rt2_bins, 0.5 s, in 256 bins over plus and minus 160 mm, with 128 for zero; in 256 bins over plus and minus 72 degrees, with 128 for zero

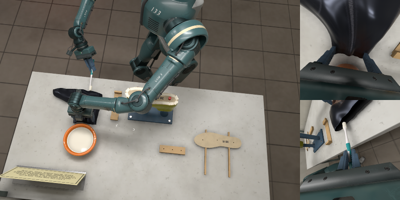R 436 -30 42, -6 72 -69, 67 -48 -56, 12. L 572 214 26, 5 6 -100, -87 50 -2, 85. Base. Camera 475 709 1346, -18 -32 -93, -91 41 4

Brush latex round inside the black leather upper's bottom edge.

0 116 154 126 141 152 129 255 128 128 128 128 128 128 57 128 128 128
